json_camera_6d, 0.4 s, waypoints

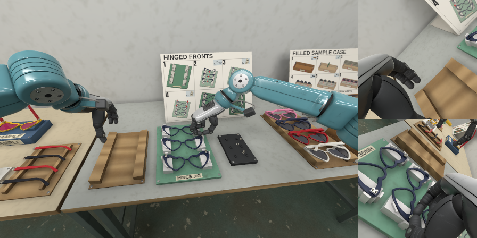R 83 58 512, -1 80 60, -100 1 -3, 0, tips 18 37 106, 19 52 108, 7 44 63. L -218 30 431, 0 81 59, 4 59 -81, 71, tips 15 -4 124, 21 -90 126, 4 -90 126. Base. Camera 394, 0 -80 -60
{"right": {"position": [0.083, 0.058, 0.512], "rotation": [0.033, 0.595, -0.803, -0.999, 0.014, -0.031], "gripper": 0.000, "thumb": [0.018, 0.037, 0.106], "index": [0.019, 0.052, 0.108], "middle": [0.007, 0.044, 0.063]}, "left": {"position": [-0.218, 0.030, 0.431], "rotation": [0.999, -0.021, 0.029, 0.036, 0.587, -0.809], "gripper": 0.071, "thumb": [0.015, -0.004, 0.124], "index": [0.021, -0.090, 0.126], "middle": [0.004, -0.090, 0.126]}, "base": [0.000, 0.000, 0.000]}

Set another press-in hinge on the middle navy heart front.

{"right": {"position": [0.076, 0.061, 0.518], "rotation": [0.053, 0.589, -0.806, -0.997, -0.008, -0.071], "gripper": 0.001, "thumb": [0.018, 0.042, 0.104], "index": [0.020, 0.046, 0.105], "middle": [0.007, 0.044, 0.063]}, "left": {"position": [-0.218, 0.030, 0.431], "rotation": [0.999, -0.021, 0.029, 0.036, 0.587, -0.809], "gripper": 0.071, "thumb": [0.015, -0.004, 0.124], "index": [0.021, -0.090, 0.126], "middle": [0.004, -0.090, 0.126]}, "base": [0.000, 0.000, 0.000]}
